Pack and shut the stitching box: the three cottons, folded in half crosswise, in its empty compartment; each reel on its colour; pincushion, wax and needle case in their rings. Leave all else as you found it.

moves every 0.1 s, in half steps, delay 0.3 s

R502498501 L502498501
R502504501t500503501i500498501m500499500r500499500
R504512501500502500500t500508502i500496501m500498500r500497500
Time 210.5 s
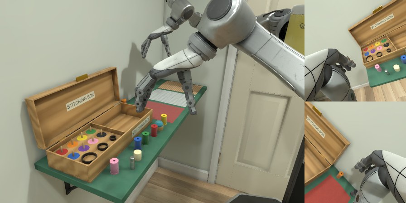C523 R504555513500600500401500516103t509490633i525612635m507613635r489613631e579525577 L508556371500600500599500484104t509510633i525388635m506387635r489387631e585541304

R504524501500504500500t500502500i500498500m500497500 L504498501
R504534501500504500500t500508502i500498501m500497501r500495500
R503544500500506500500t500498499i500505498m500499500r500499500
R504552501499506502500t500501499i500502498m500496499r500497500
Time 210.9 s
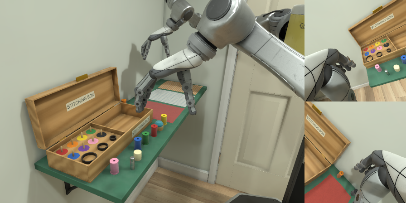C523 R504558512500600500402500518096t510495635i525606637m507611635r489610631e579527577 L508556371500600500599500484104t509510633i525388635m506387635r489387631e585541304

R504556501499506502500t500499499i500499499m500496500r500496500
R504556501500508500500i500495500m500495500r500495500
R503556500500508500500t500502499i500495500m500495500r500495500
R503554500502508501500t501504500i500495500m500495500r500496500e502538491
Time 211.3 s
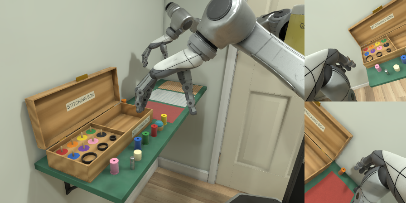C523 R504569512500600500402500522093t510497634i525607635m506606635r489606631e580532577 L508556371500600500599500484104t509510633i525388635m506387635r489387631e585541304

R504556501502508501500i500495500m500495500r500495500
R504556501500506500500t501504500i500495500m500495500r500496500
R504556501500506500500t501504500i500495500m500495500r500495500
R504554501499508502500t501504500i500496500m500496500r500496500
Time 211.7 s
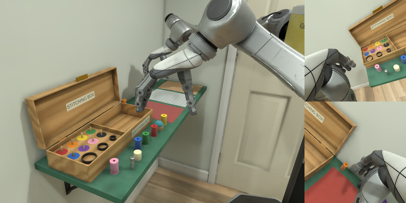C523 R504581512500600500404500528084t510500634i525600635m506600635r489600631e581539576 L508556371500600500599500484104t509510633i525388635m506387635r489387631e585541304

R506556499499508502500t501504500i500495500m500495500r500495500
R504556498500508500500t501504500i500495500m500496500r500496500
R503556500500508500500t501504500i500495500m500495500r500495500
R502556501502508501500t501505500i500496500m500496500r500496500e505536486
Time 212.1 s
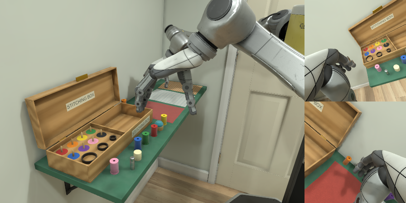C523 R505593512500600500406500533073t511505634i524594635m506594635r489594631e582545575 L508556371500600500599500484104t509510633i525388635m506387635r489387631e585541304

R504556501502506501500t501505500i500495500m500495500r500495500e507538485
R506556499500506500500t501505500i500496500m500495500r500496500
R504550501499506502500t501505500i500496500m500495500r500495500
R503542500499506502500t501505500i500497500
